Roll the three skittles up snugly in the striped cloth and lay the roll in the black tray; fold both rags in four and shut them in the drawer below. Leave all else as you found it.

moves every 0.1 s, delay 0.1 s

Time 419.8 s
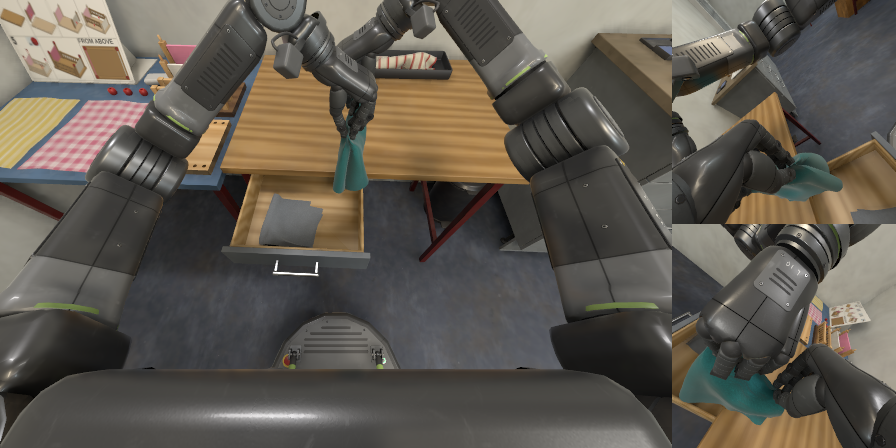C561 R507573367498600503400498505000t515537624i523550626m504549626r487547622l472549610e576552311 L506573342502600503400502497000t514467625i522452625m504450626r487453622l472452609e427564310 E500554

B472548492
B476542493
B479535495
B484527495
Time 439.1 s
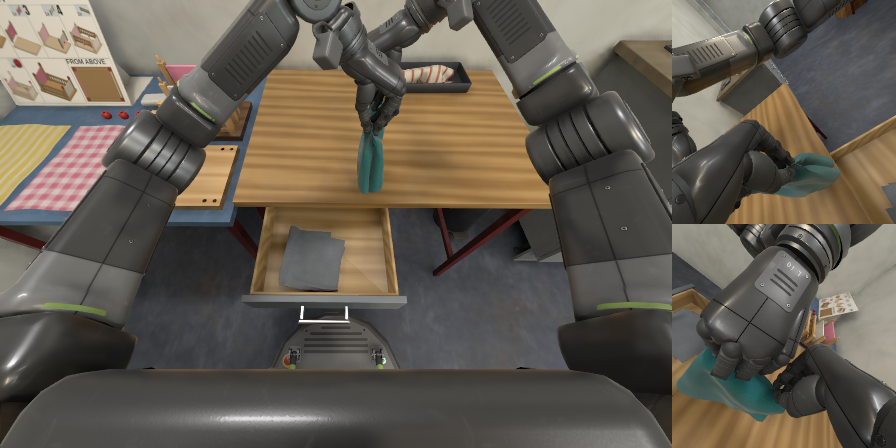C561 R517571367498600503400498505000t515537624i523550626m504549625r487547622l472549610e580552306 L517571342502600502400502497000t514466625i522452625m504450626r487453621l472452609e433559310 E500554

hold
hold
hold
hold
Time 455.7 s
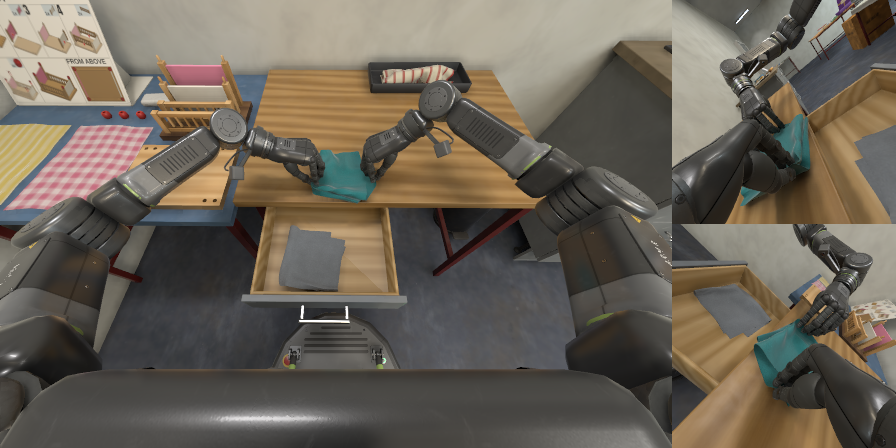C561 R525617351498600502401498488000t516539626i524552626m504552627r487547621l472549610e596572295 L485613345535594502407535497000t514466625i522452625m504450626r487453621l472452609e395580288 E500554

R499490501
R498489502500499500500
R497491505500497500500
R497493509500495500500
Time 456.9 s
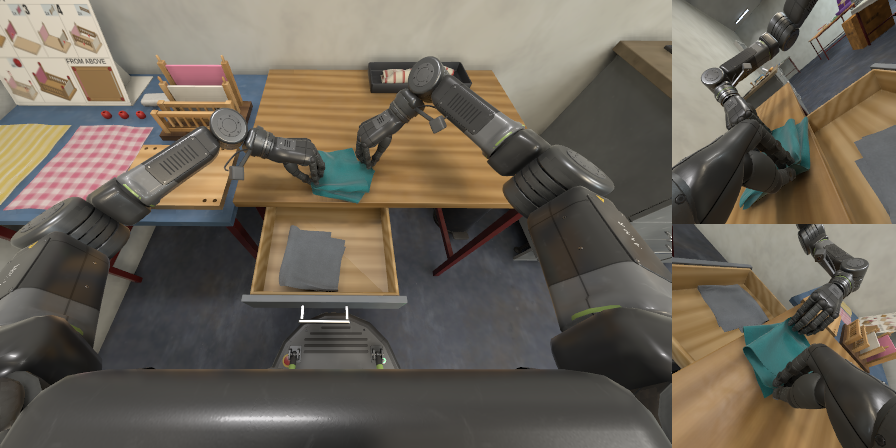C561 R522615361498600501403498474000t516539626i524552626m504552627r487547621l472549610e582569303 L485613345535593502407535497000t514466625i522452625m504450626r487453621l472452609e395580288 E500554

hold
hold
hold
hold
R500497499t500519494i497489496m500494496r500502501l499502500
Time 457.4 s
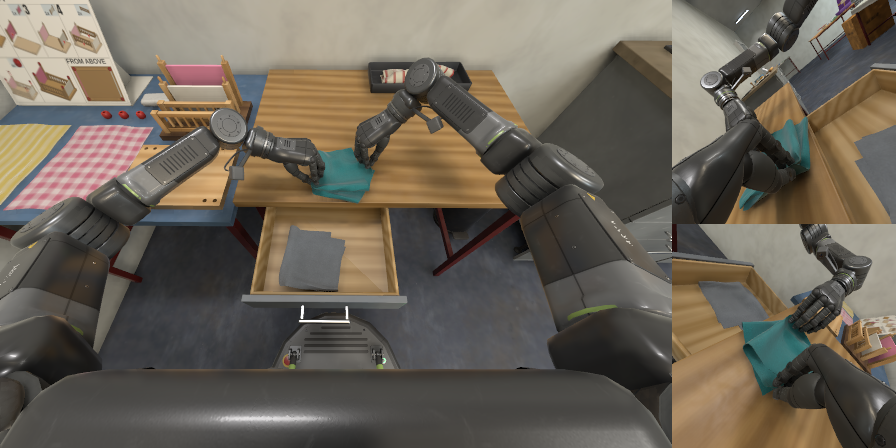C561 R521616363498600501404498473000t516539626i524552626m504552627r487547621l472549610e580569304 L485613345535593502407535497000t514466625i522452625m504450626r487453621l472452609e395580288 E500554

R500496499t500506497i498500499m500503498r500511501l497509501
R500495499t499491499i498511500m500512499r500515501l499518501
R501497499t500487498i499515499m500517500r500515500l500519500
Rt500484499i499515499m500513499r501509499l501511499
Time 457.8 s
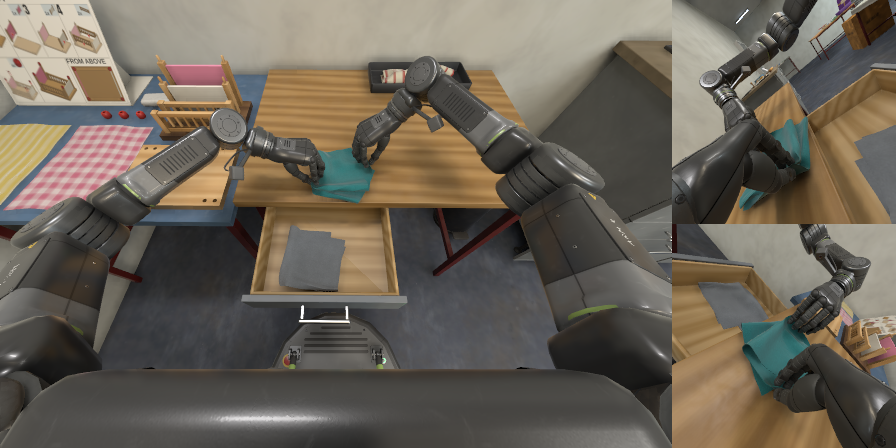C561 R521615363498600501404498473007t515537625i522558626m504560626r487558622l471562611e580568304 L485613345535593502407535497000t514466625i522452625m504450626r487453621l472452609e395580288 E500554

R500498499t500491499i499508499m500506499r500508499l501506499
R499492500500503500500r500506500l501503499
R498486501500506500500
R497481503500511500500e507490500
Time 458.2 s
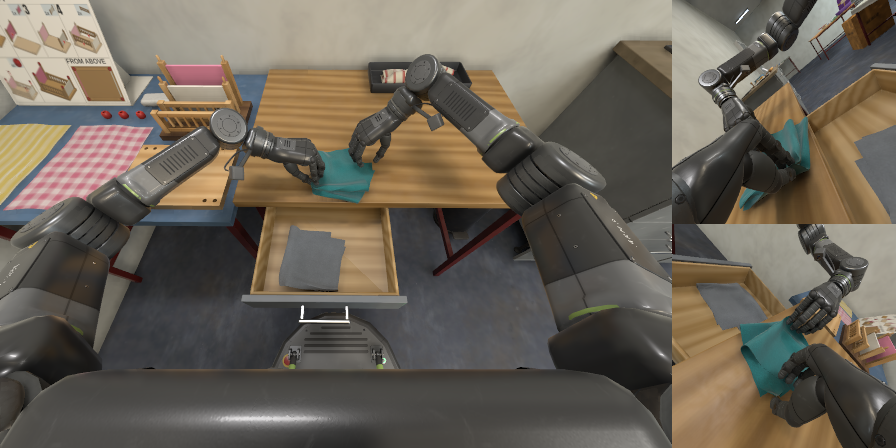C561 R521613363498600501403498475029t515525624i521569625m504569625r487568622l472571609e580568304 L485613345535593502407535497000t514466625i522452625m504450626r487453621l472452609e395580288 E500554

R496481504500514500500
R493487506500517500500
R490493507500518500500
R488497509500519500500
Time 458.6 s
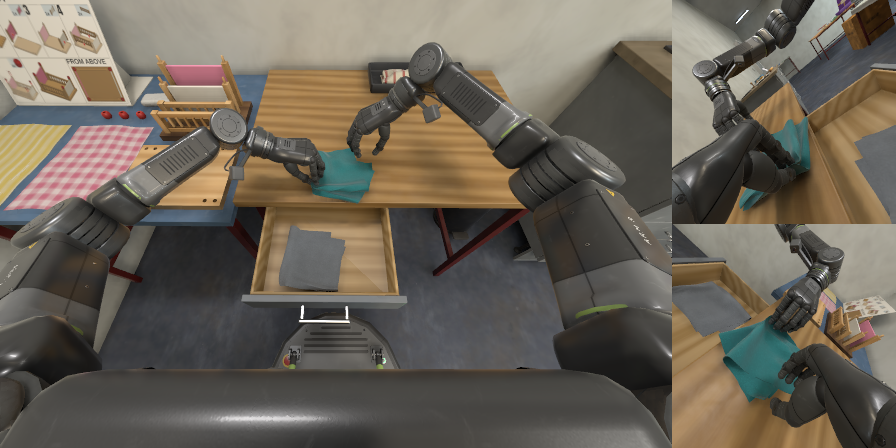C561 R519608365498600501400498494030t515525624i521569625m504569625r487569622l472571609e583565304 L485613345535593502407535497000t514466625i522452625m504450626r487453621l472452609e395580288 E500554

R487498509500519500500
R485499510501519501500
R484499510501519500500
R484501510501520500500
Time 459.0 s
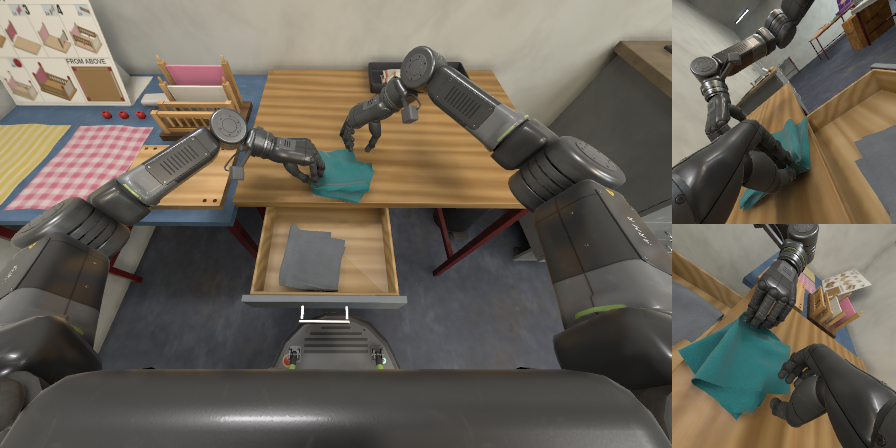C561 R513608369498600502402498519030t515525624i521569625m504569625r487569622l472571609e583565304 L485613345535593502407535497000t514466625i522452625m504450626r487453621l472452609e395580288 E500554

R485503510501519500500
R486508509501517500500e493499503
R488511508501515500500
R491510506501511500500
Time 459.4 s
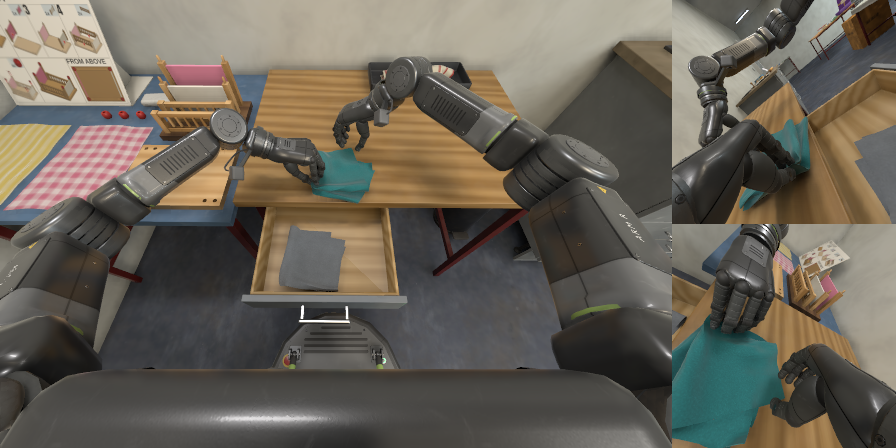C561 R508610373500600503409499542030t515525624i521569625m504569625r487569622l472571609e581565305 L485613345535593502407535497000t514466625i522452625m504450626r487453621l472452609e395580288 E500554

R494508504500507500500
R498504502500503500500
hold
R501499499
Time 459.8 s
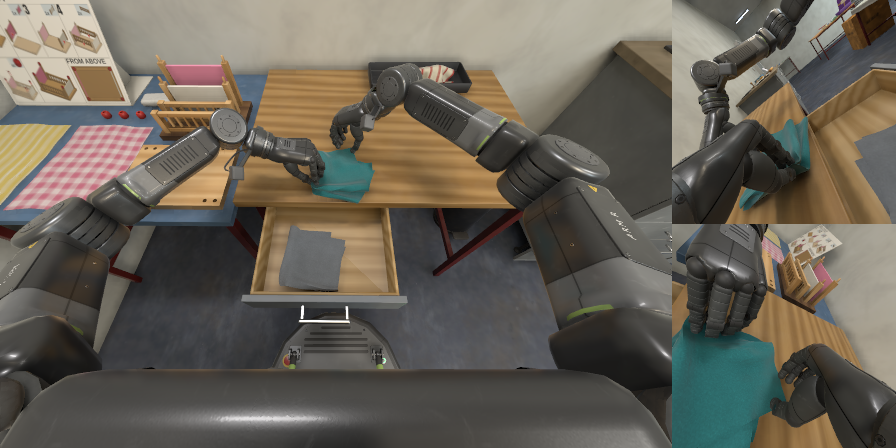C561 R506613375500600503413499550030t515525624i521569625m504569625r487569622l472571609e579565305 L485613345535593502407535497000t514466625i522452625m504450626r487453621l472452609e395580288 E500554

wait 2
R500500499
R500503500
R500506500
R500508500
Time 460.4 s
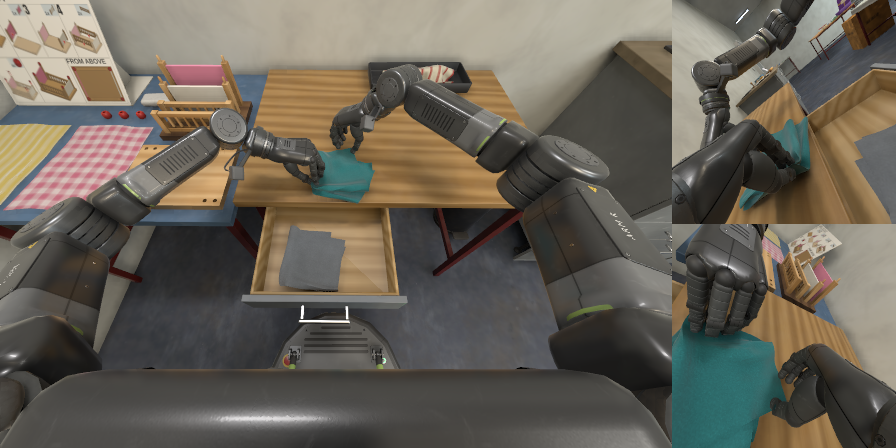C561 R506614375500600503413498550030t515525624i521569625m504569625r487569622l472571609e579566305 L485613345535593502407535497000t514466625i522452625m504450626r487453621l472452609e395580288 E500554

R500508500
R500508500
R500506500
R500504500
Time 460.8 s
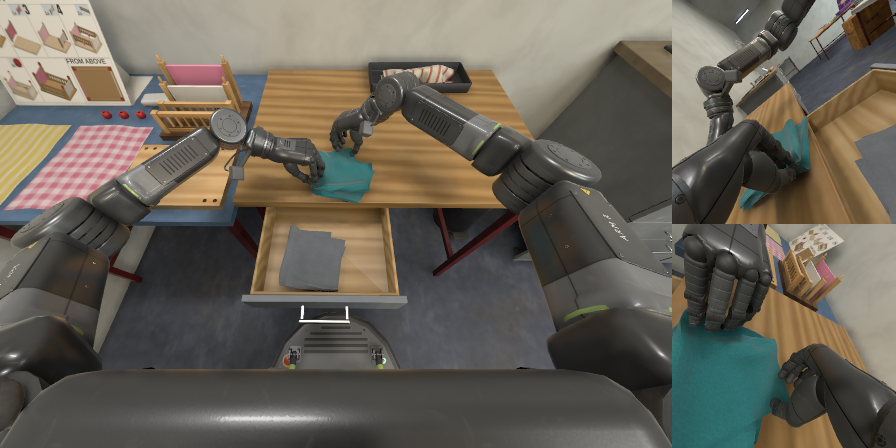C561 R506617376500600503413498550030t515525624i521569625m504569625r487569622l472571609e578568305 L485613345535593502407535497000t514466625i522452625m504450626r487453621l472452609e395580288 E500554

Ri500501500r500498500l500498500
Rt500505500i500498500m500499500r500495500l500495500
Rt500509498i500496499m500498499
Rt500509498
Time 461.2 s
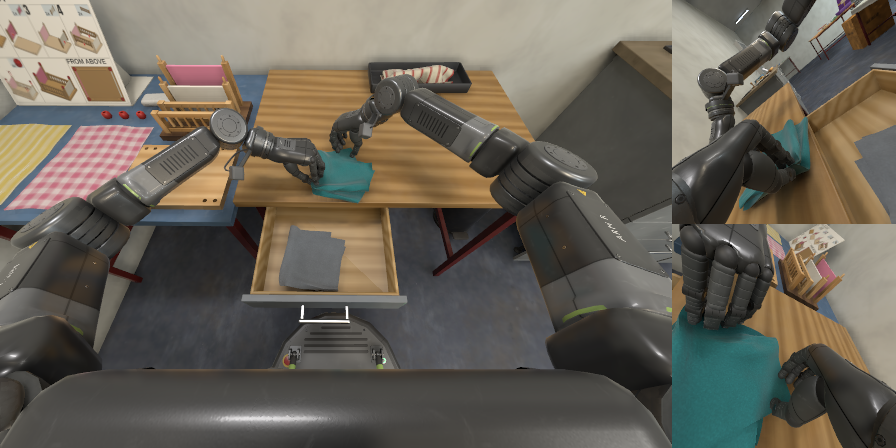C561 R505618376500600503413498550029t515525624i521569625m504569625r487567622l472569609e577568305 L485613345535593502407535497000t514466625i522452625m504450626r487453621l472452609e395580288 E500554

Rt500506499m500498500r500498500l500498500
Rt500500501
Rt500497501i500501501m500500501
Rm500499500r500499500l500498500
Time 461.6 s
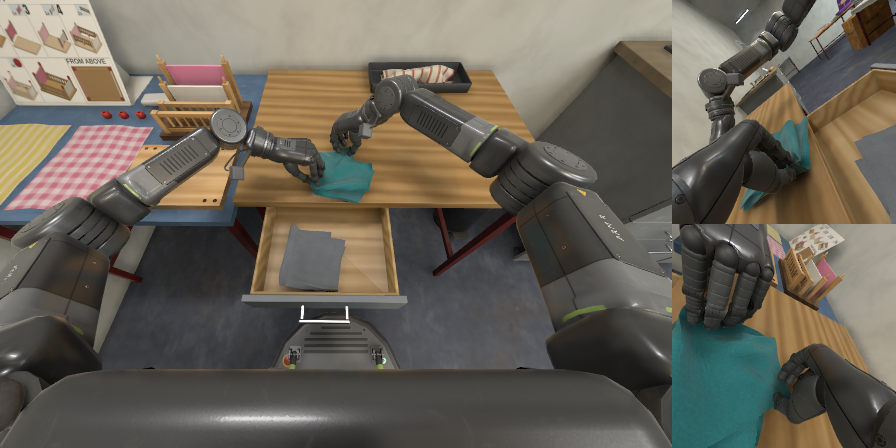C561 R505618376500600503413498550018t515533623i521565624m504567625r487563622l472566609e577568305 L485613345535593502407536497000t514466625i522452625m504450626r487453621l472452609e395580288 E500554

Rt500500501i500499500r500498500
Rt501506499i500496499m500497499
R501500499500501500500t501510498i500494499m500496499l500499500
Ri500494499m500496499r500499500l500499500
Rt500506498m500497500r500498500l500498500
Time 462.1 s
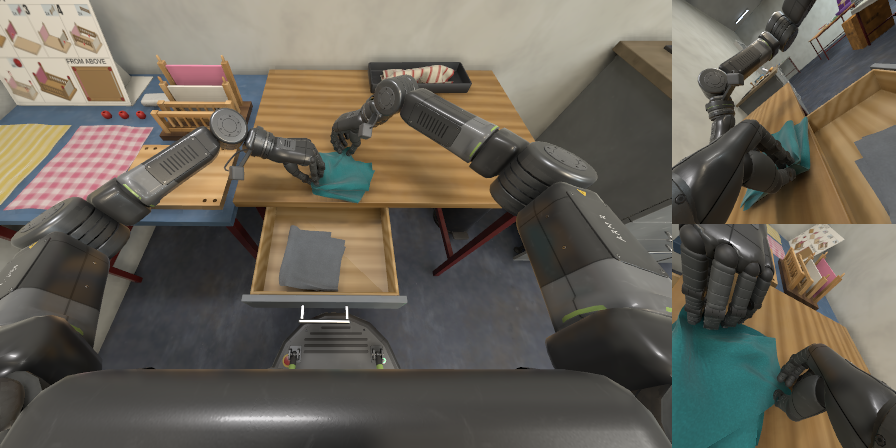C561 R505618376500600503414498550009t516538622i521561624m504563624r487561622l473564609e577568305 L485613345535593502407535497000t514466625i522452625m504450626r487453621l472452609e395580288 E500554

Rt500504499i500497500m500497500r500497500l500497500
Ri500497500
Rt500503500m500498500r500498500l500498500
Rt500503499i500497499m500498500r500498500l500498500
Rt500504499i500496499m500498500r500498500l500498500
Rm500498500r500498500l500498500
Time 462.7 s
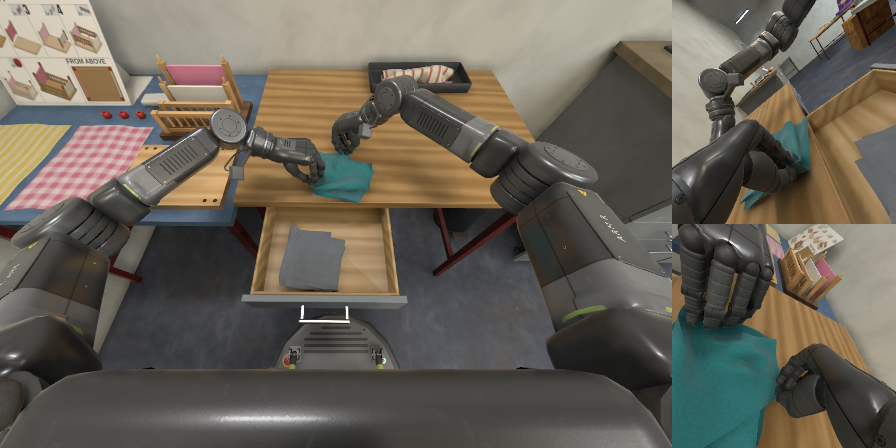C561 R505618376500600503414498550001t516543621i521558624m504559624r487557622l473559609e577568305 L485613345535593502407535497000t514466625i522452625m504450626r487453621l472452609e395580288 E500554

hold
Rt500504499i500496499m500498500r500498500l500499500
Rt500505498l500499500
Ri500495499l500499500
Rm500498499l500498500
Rr500499500
Rt501505499
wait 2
Rt501506498i499495499m500498500r500499500l500499500
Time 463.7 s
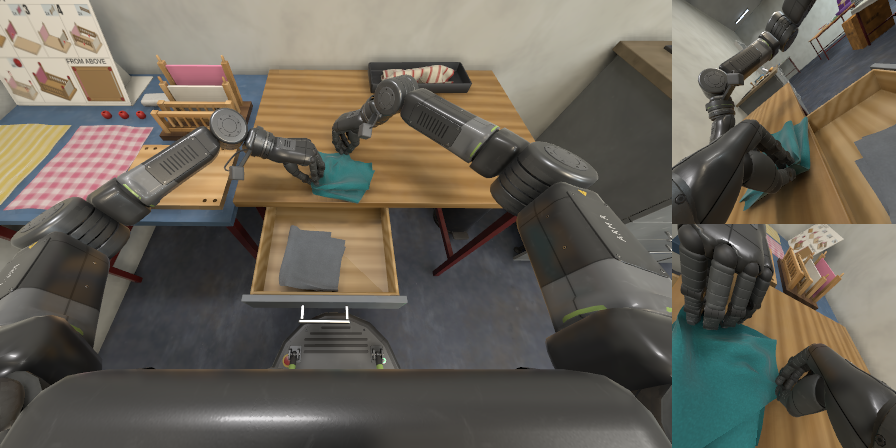C561 R505618376500600503414498550000t516543622i521556624m504556624r487554622l473556609e577568305 L485613345535593502407535497000t514466625i522452625m504450626r487453621l472452609e395580288 E500554

hold
R500497498
R501495498t501507498i500494498m500497499r500499500l500499500
R501491498500501500500
R501487497500502500500r500499500l500499500
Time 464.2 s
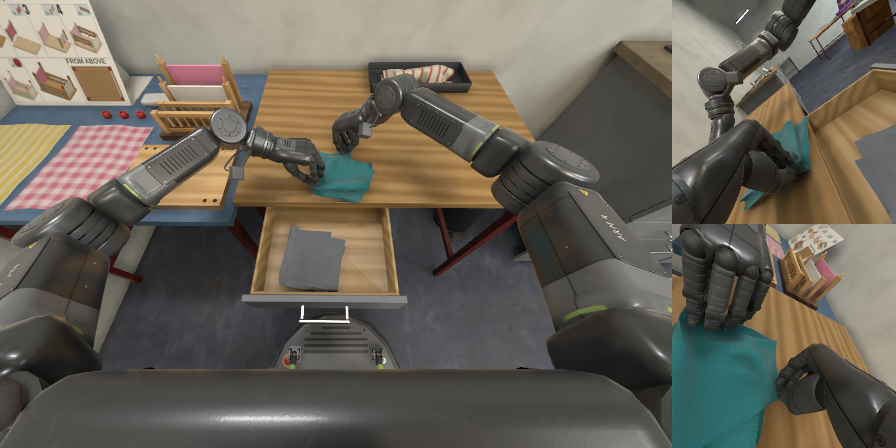C561 R506617376500600503414499550000t516546621i521555624m504554624r487553622l473554609e578568305 L485613345535593502407535497000t514466625i522452625m504450626r487453621l472452609e395580288 E500554

R502486496500504500500i499495498r500499500l500499500
R504489496500504500500t501505498
R504492496500504500500t500492503i500501501m500502502r500498500
R503495497t500496503i500498501m500498502r500495500l500496500
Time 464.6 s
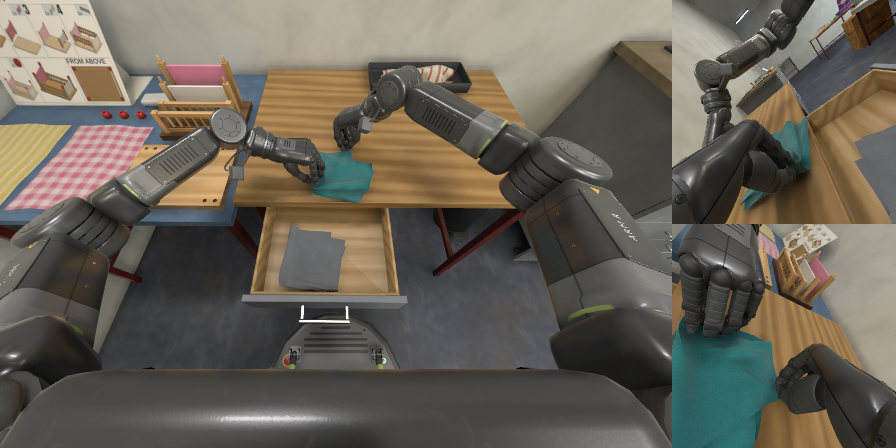C561 R506613375500600503416499554000t515546621i521555625m504554624r487552622l473553609e580566305 L485613345535593502407536497000t514466625i522452625m504450626r487453621l472452609e395580288 E500554

R502497497i500497500m500497501r500499500l500499500
R502498499500501500500t500502501i500495500m500496500
Rt501505498i500496499m501498499
Rt501511496i500493498m501497499r500501500
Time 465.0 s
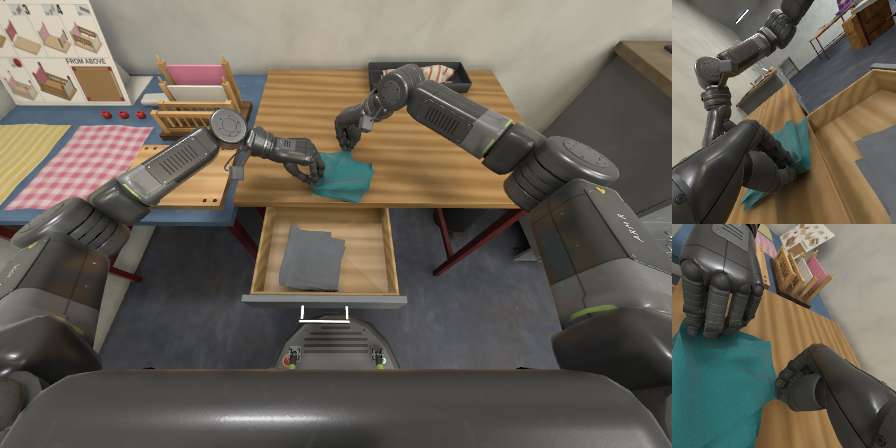C561 R507612374500600503417499556000t515542625i521553626m504551625r487550622l473552609e581565304 L485613345535593502407535497000t514466625i522452625m504450626r487453621l472452609e395580288 E500554

Rt501509497i500494498
Rt501504499i500497499m500499500
hold
R502498498500502500500
R505497496500504500500m500499499
R508496494500506500500
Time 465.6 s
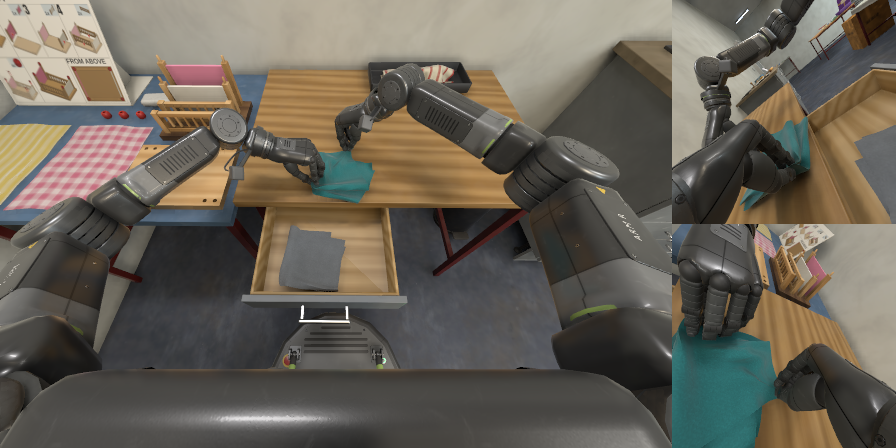C561 R507612374500600503418499557000t515543624i522553626m504551625r487550622l473552609e581565304 L485613345535593502407535497000t514466625i522452625m504450626r487453621l472452609e395580288 E500554

R510496492500508500500
R511497492501509500500
R512498491501510500500
R512498491500510500500
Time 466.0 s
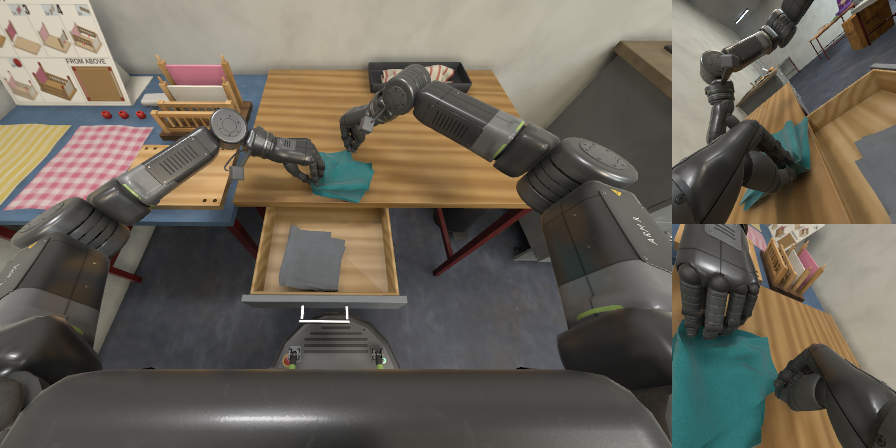C561 R510611372501600503424499565000t515543624i522553626m504551625r487550622l473552609e586565302 L485613345535593502407536497000t514466625i522452625m504450626r487453621l472452609e395580288 E500554

R512499490500510500500
R511500489500510500500t500503499
R511501489500510500500
R510502488500510500500
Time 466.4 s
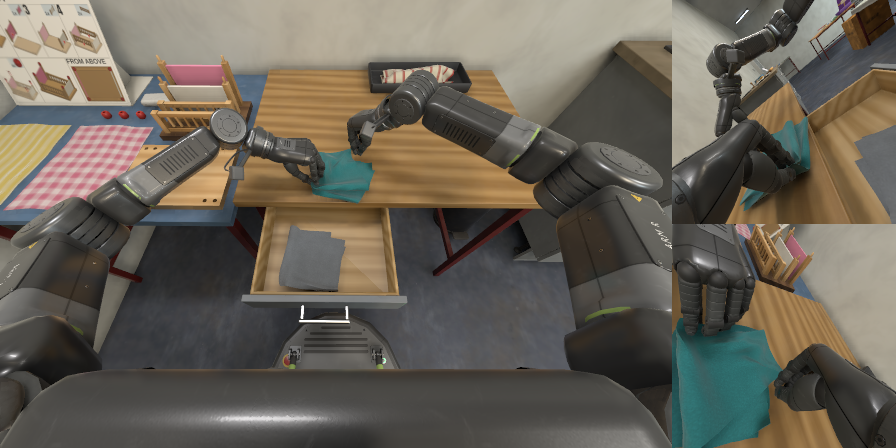C561 R515611369501600503433498574000t515543624i522553626m504551625r487550622l473552609e592565300 L485613345535593502407535497000t514466625i522452625m504450626r487453621l472452609e395580288 E500554

R510503488500510500500
R508504489500509500500e509500495
R507503491500508500500
R505502493500506500500
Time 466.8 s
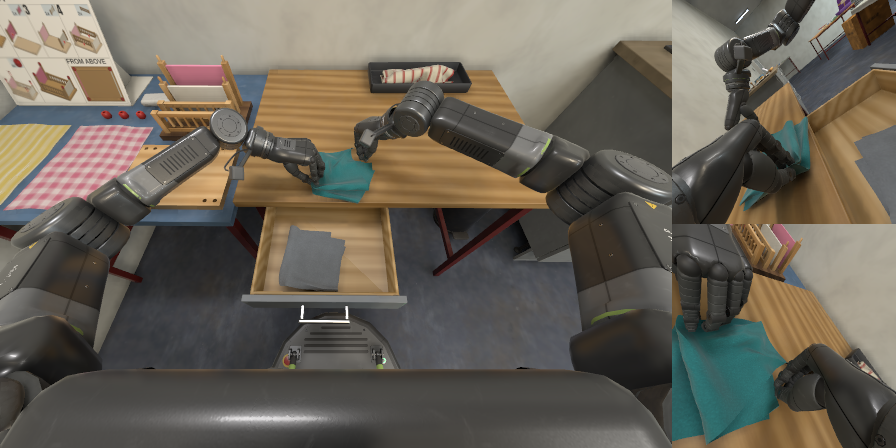C561 R519613365501600503443498582000t515543624i522552626m504551625r487550622l473552609e596565297 L485613345535593502407535497000t514466625i522452625m504450626r487453621l472452609e395580288 E500554

R504501495500504500500
hold
R500500498
hold
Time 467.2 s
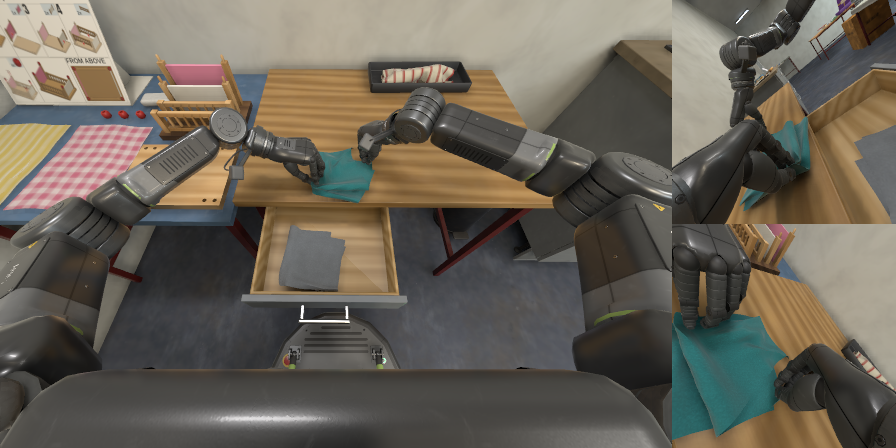C561 R520613363501600503449498586000t515543624i522552626m504551625r487550622l473552609e598565296 L485613345535593502407535497000t514466625i522452625m504450626r487453621l472452609e395580288 E500554

hold
R500498499
R499496501500497500500t500500499i500500499m500502500r500504500l499503501
R497493503500494500500t500489500i500511501m500511501r500511500l497511502
R494490506500490500500t501481501i500517501m500521501r500521501l499519501
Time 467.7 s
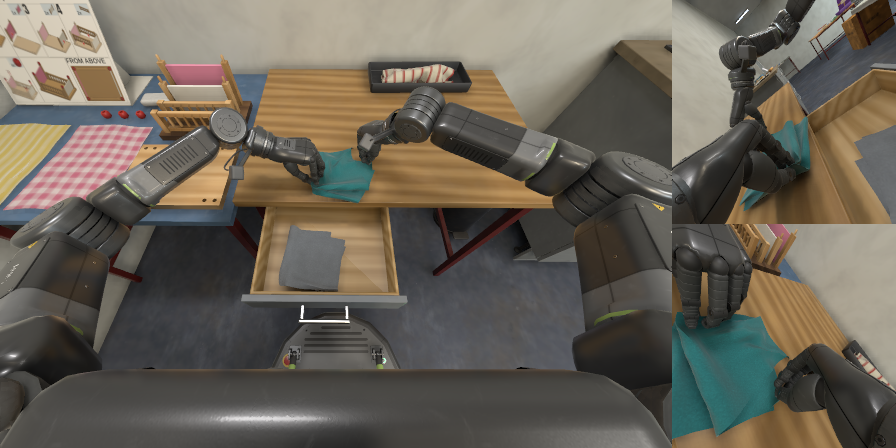C561 R520613363501600503447498585000t515542624i522553625m504552625r487553622l472554610e598565296 L485613345535594502407535497000t514466625i522452625m504450626r487453621l472452609e395580288 E500554

R492488507501487500500t500477500i499517500m500523500r500522500l500520500
R491490509501485499500t500484500i499515499m500515499
R490494509501483499500i500509499l501508499
R490497508501482499500m500502500l501504499
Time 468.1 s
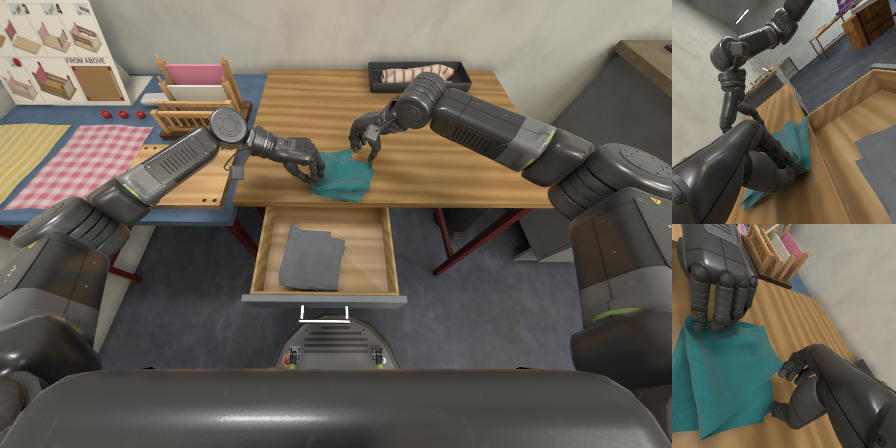C561 R517610366502600504433498574040t515519624i521574626m504575625r487576622l472576610e595563298 L485613345535594502407535497000t514466625i522452625m504450626r487453621l472452609e395580288 E500554

R491499507501482500500
R491499507501483500500
R492500507501483500500
R491500507502482499500
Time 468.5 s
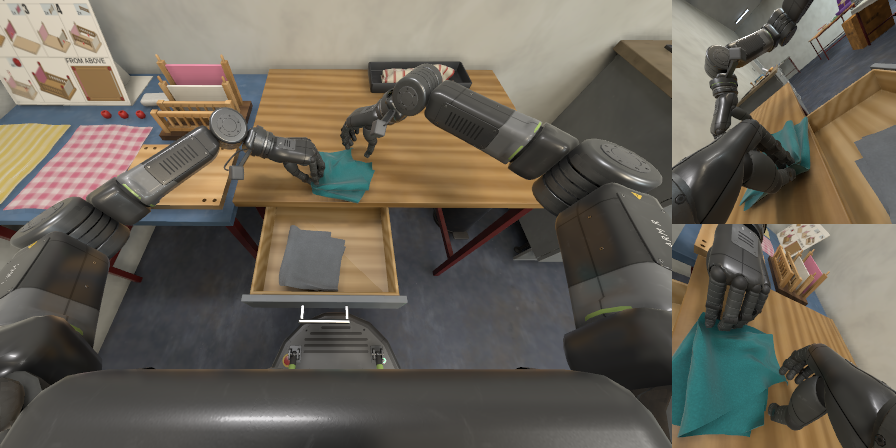C561 R513610369501600505417498556044t515517624i521576625m504577625r487577622l473579609e590564301 L485613345535594502407535497000t514466625i522452625m504450626r487453621l472452609e395580288 E500554

R492501507502482499500
R491501507502482499500
R491503507501483499500
R492506506501484499500e477500508
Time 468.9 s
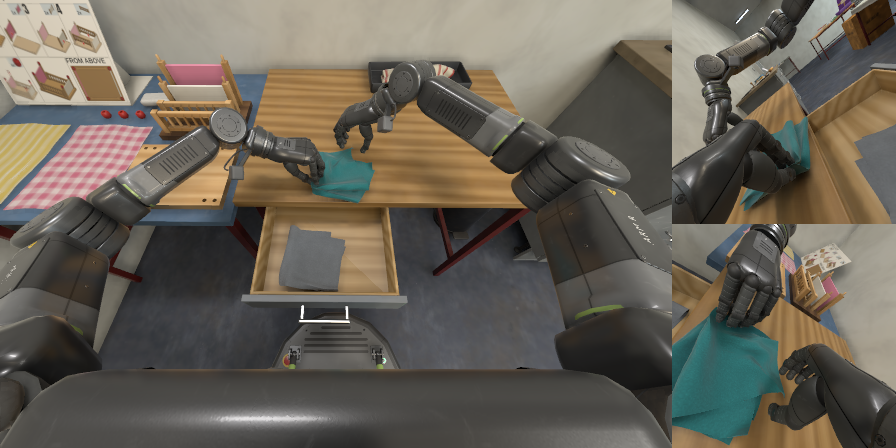C561 R510610373501600507406498535044t515517624i521576625m504577625r487577622l473579609e584565303 L485613345535594502407535497000t514466625i522452625m504450626r487453621l472452609e395580288 E500554

R493509505501487499500
R495508504501490499500
R497506502501493499500
R499502501
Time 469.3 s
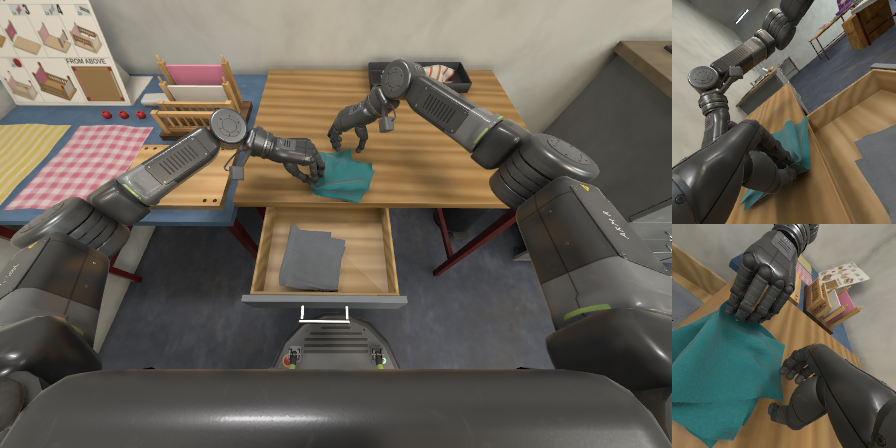C561 R507614375501600508402499519044t515517624i521576625m504577625r487577622l473579609e576566306 L485613345535593502407535497000t514466625i522452625m504450626r487453621l472452609e395580288 E500554

hold
hold
hold
R501501499500500501500
R501503499500500502500
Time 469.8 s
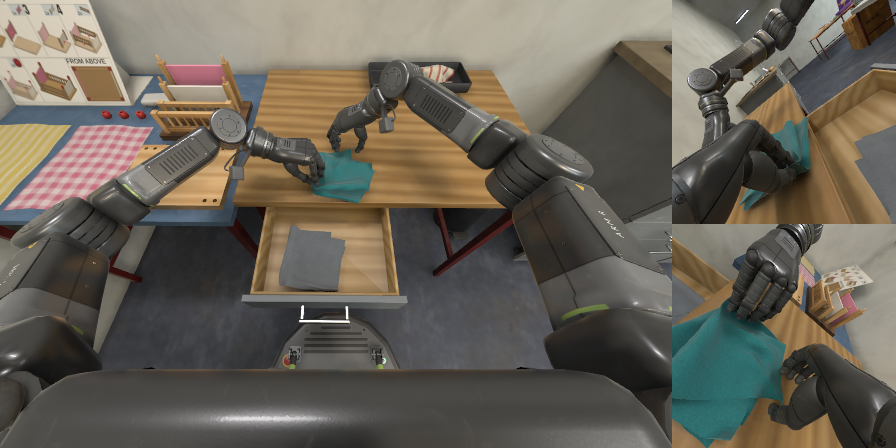C561 R507614375501600509402499517044t515517624i521576625m504577625r487577622l473579609e574566306 L485613345535593502407535497000t514466625i522452625m504450626r487453621l472452609e395580288 E500554

R501507499501500503500
R500508499501500503500
R500507499
R500504499500500502500
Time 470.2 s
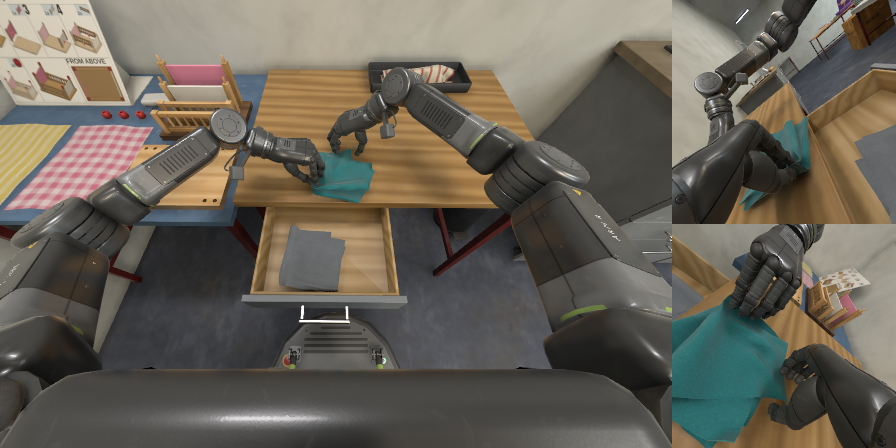C561 R507618375497600509402496517044t515517624i521576625m504577625r487577622l473579609e575568305 L485613345535593502407535497000t514466625i522452625m504450626r487453621l472452609e395580288 E500554

hold
R501502499
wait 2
Rt500506500i500495500m500495500r500495500l500495500
hold
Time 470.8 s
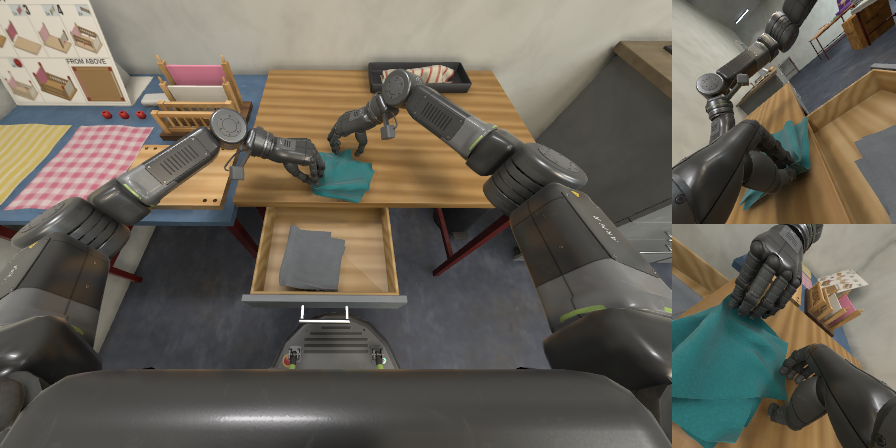C561 R507618376496600509402495517045t515517624i521576625m504577625r487577622l473579609e575569306 L485613345535593502407535497000t514466625i522452625m504450626r487453621l472452609e395580288 E500554

Ri500495500m500495500r500495500l500495500
Rt500505500i500495500m500495500r500494500l500495500
Rt500505500i500495500m500495500r500494500l500495500
Rt500506500i500495500m500495500r500494500l500495500
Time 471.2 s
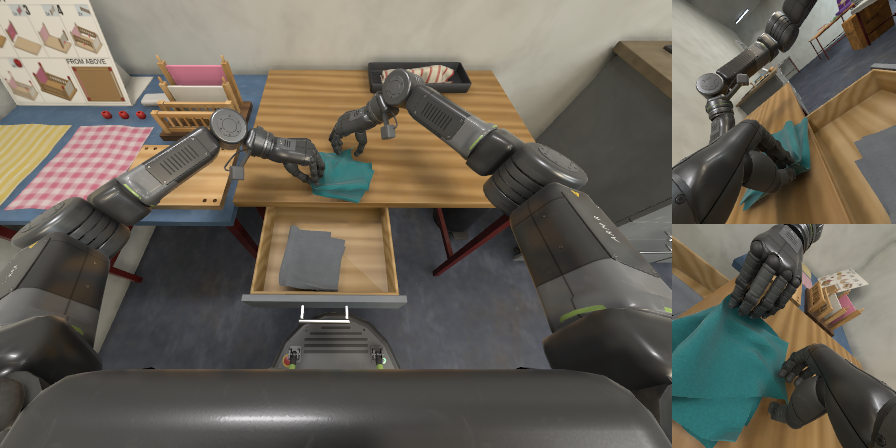C561 R507618376497600509402495517036t515519625i521570625m504570625r487570622l473572609e575569306 L485613345535594502407535497000t514466625i522452625m504450626r487453621l472452609e395580288 E500554

Rt500506500i500495500m500495500r500494500l500495500
Rt500507500i500495500m500495500r500494500l500495500
Rt500507499i500495500m500495500r500494500l500495500
Rt500508499i500495500m500495500r500494500l500495500
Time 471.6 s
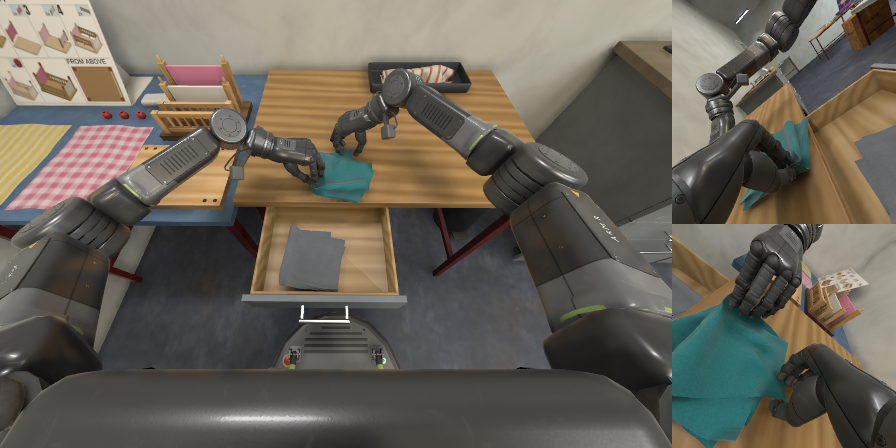C561 R507618376497600509402495517027t515522625i521564625m504564625r487562622l473566609e575569306 L485613345535593502407535497000t514466625i522452625m504450626r487453621l472452609e395580288 E500554

Rt501508499i500495500m500495500r500494500l500495500
Ri500495500m500495500r500494500l500495500
Rt501506500i500495500m500495500r500494500l500495500
Rt501506500i500494500m500495500r500494500l500495500
